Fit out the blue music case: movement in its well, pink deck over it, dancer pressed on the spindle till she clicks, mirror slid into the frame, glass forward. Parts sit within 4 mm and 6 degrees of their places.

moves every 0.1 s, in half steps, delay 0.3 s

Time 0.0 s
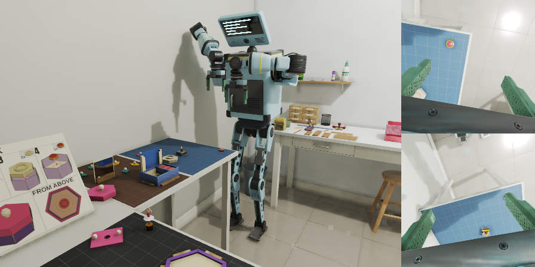C514 R523537684500600499578500438110e495438740 L549549622500600500578500438110e624496601

hold
B501502502
B504506508
B509511515
B513517523
B516523529
B519528535
B522531540
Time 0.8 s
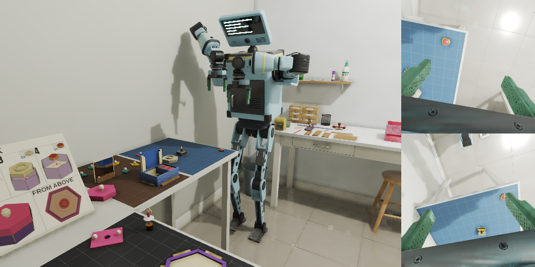C514 R526537678500600499580500441110e495438735 L553548618500600500580500441110e627496599

B523534543
B524536545
B525537547
B525536547
B524535546
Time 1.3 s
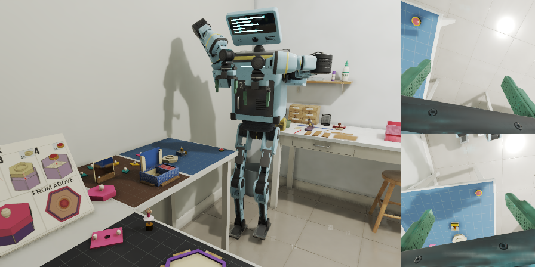C514 R539537650500600499588500453110e500438705 L576549594500600500588500453110e650496588

B523533543
B521530539
B518526533
B515521527
B511516521
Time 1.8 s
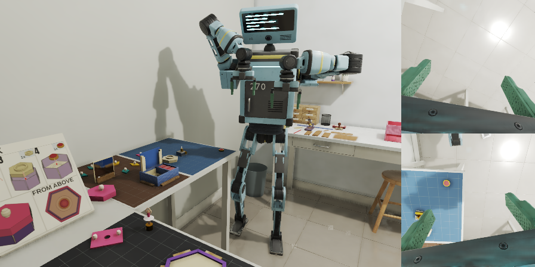C514 R561537621500600499595500469110e513438667 L606549572500600500595500469110e681496578

B507511514
B504505506
B503502499
B505502494
B510505489
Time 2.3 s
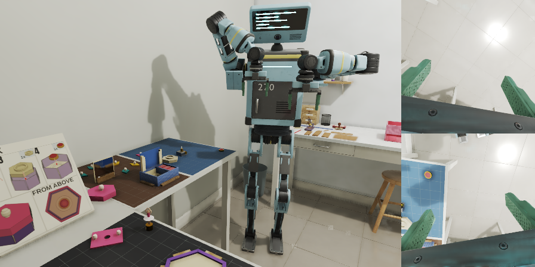C514 R573537608500600499597500477110e523438648 L622549563500600500597501477110e698496576

B516509484
B521512478
B525515474
B530517469
B534518465
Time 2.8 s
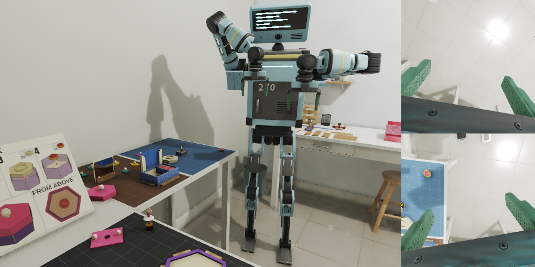C514 R572537604500600499596500473110e524438646 L619548558500600500596500473110e697496568

B538520461
B542523457
B546525452
B549526449
B552527446
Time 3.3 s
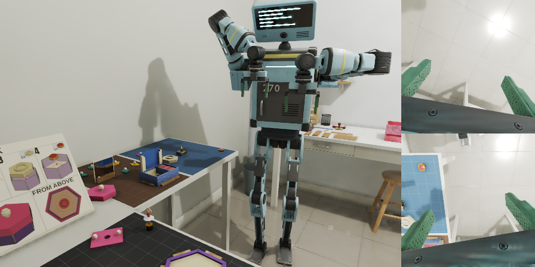C514 R569537591500600499592500461110e526438638 L609548538500600500592500461110e688496540

B555528443
B558529441
B560531438
B562532437
B563532436
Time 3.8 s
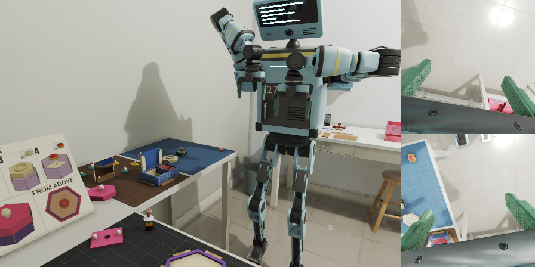C514 R560537570500600499582500443110e528438626 L589549511500600500582500443110e667496498

B565533434
B565533433
B565533433
B565533432
B564533433
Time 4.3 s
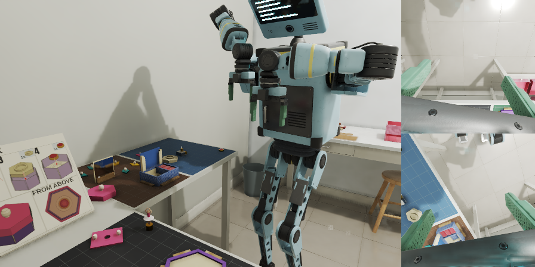C514 R544537549499600499565500424110e526438611 L557549483500600500565500424110e631496453

B565533433
B563532436
B561531438
B560531438
B557530441
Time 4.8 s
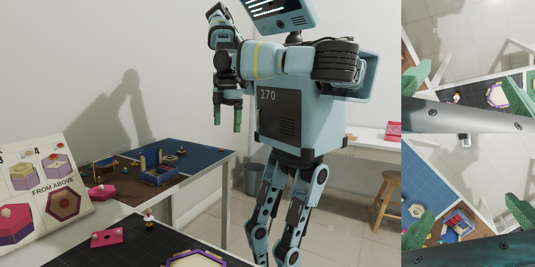C514 R522537531499600499544500410110e521438596 L519549465500600500544500410110e582496417

B555529443
B552527446
B549525450
B546524453
B541522457
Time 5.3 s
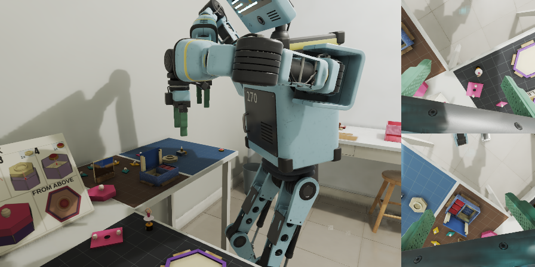C514 R500537521499600500523500403110e514438584 L482549457500600500523500403110e531496396

B537520461
B533518465
B528516471
B524514475
B520511479
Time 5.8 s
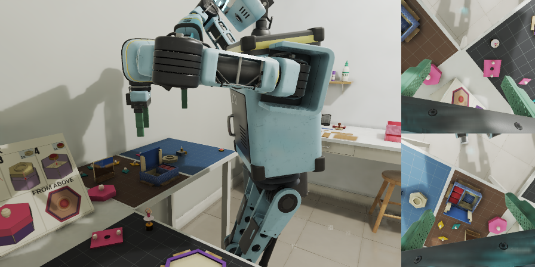C514 R482537517499600500506500400110e506438577 L453549457500600500506500400110e490496388

B515508484
B510506490
B505503495
hold
hold
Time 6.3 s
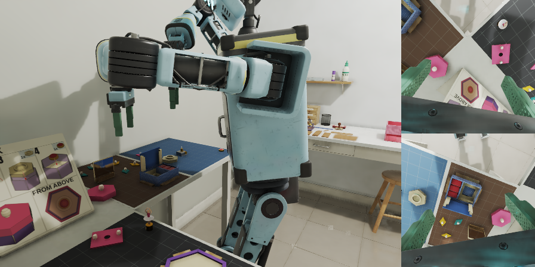C514 R473537516499600500498500400110e501438573 L439549459500600500498500400110e469496387

hold
hold
hold
R500514520500504500460e490516527 L499520486500496500460
R500530544500510500460e482532556 L502544474500492500460
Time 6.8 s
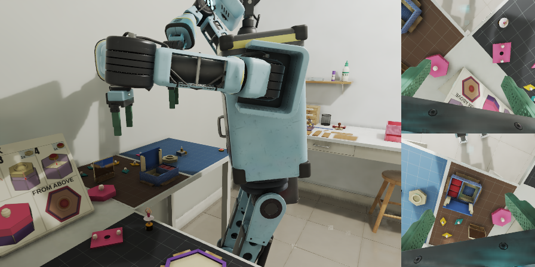C514 R473537516499600500497500400110e501438573 L439549459500600500497500400110e467496387

R500546568500516500460e478552578 L501568460500488500460
R499558584500520500460e484568600 L500582448500486500460
R498570595500524500460e489592613 L501600440500484500465e510532471
R498568598500524500472e504612624 L501602438500482500500e529546460
R498564602500524502500e530624624 L499594436500482502500
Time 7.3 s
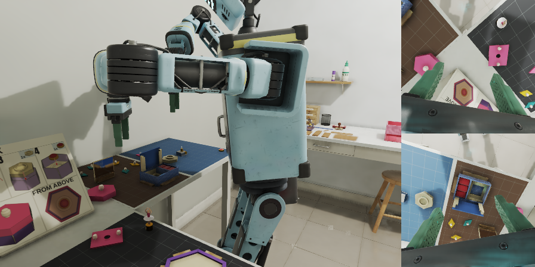C514 R473545527499600500488500401073e498444584 L439559452500600500504500400066e469500382

R498572604502524500500e546638617 L503604434500482500500
R498576602502524500500e560640597 L503600440500484500500
R496572603502526500500e581632584 L500590446500484500500
R496570603500526502500e593616563 L498574452500486502500
R496572605500524502500e592594543 L501562460500490500500
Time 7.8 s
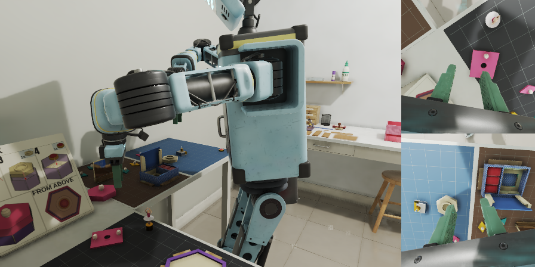C514 R473564555500600500466500406038e502476616 L439588435501600500521500402039e477513371

R498572604502524500500e582570527 L502548470498494500500
R498570602502524500500 L500534480
R496566597500524500500 L499518488
R497562589500522500500
R498552574500518500500
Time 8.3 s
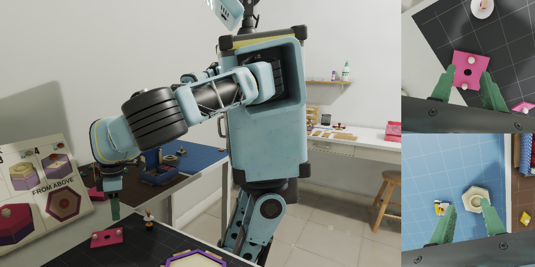C514 R473584583500600500445500417038e526505632 L439605424500600500530500405039e482521367

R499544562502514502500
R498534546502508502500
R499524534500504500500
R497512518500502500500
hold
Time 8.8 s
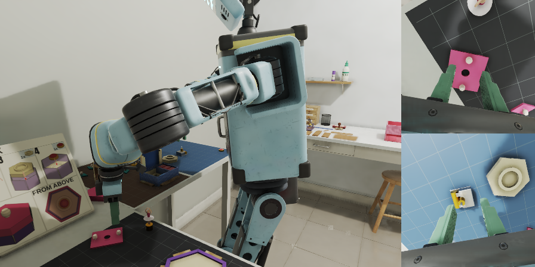C514 R473599605500600500431500427038e535509633 L439607423500600500530500405039e482522367

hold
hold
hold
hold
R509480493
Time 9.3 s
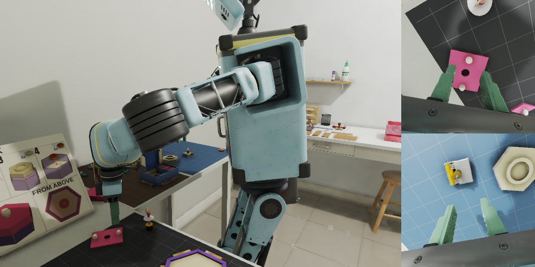C514 R472602608500600500430500428038e535510633 L439607423500600500530500405039e482522367

R523466486
R538484475500502500500
R550512468
R546522470
R532520479
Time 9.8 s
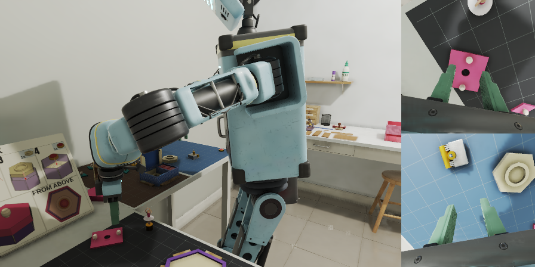C514 R476597606500600500430500428038e539510633 L439607423500600500530500405039e482522367

R517512489
hold
hold
hold
R511490491
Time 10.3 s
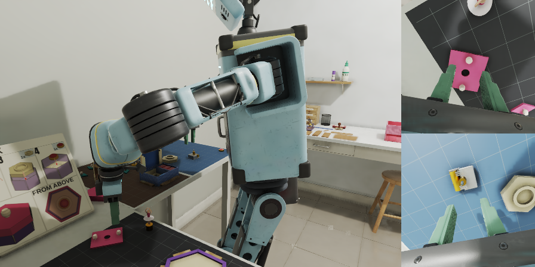C514 R484601600500600500430500429038e544510633 L439607423500600500530500405039e482522367

R523484482500498500500
R530490477500496500500
R530502477500496500500
R519514486500496500500
R507520493
R502516498
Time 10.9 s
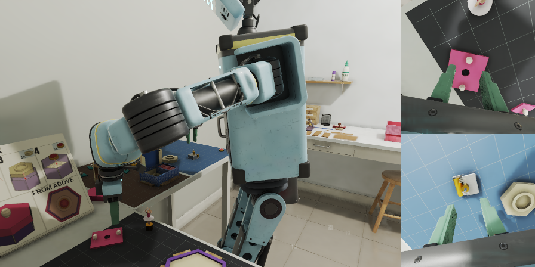C514 R488599597500600500431500428038e547510633 L439607423500600500530500405039e482522367

hold
hold
hold
R496520502 L500520500
R493540507 L502542500
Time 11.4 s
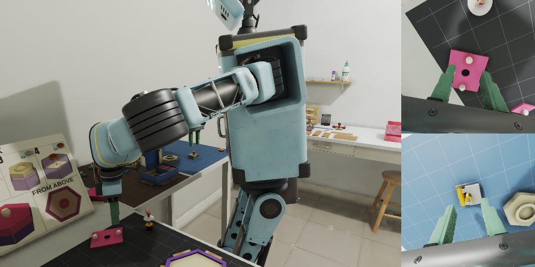C514 R491603595500600500432500426038e546511633 L439607423500600500530500405039e482522367

R495548506 L502550500
R498546502 L500544502
R500538500 L500536500
R500526498 L500526500
R500512500 L500512500
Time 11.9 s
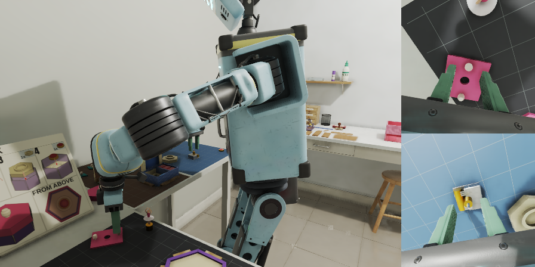C514 R490611595500600500432500426038e541511633 L439615423500600500530500405039e482525368

L500504500
R500500500
hold
R500500500500500500462 L500500500500500500462
hold
hold
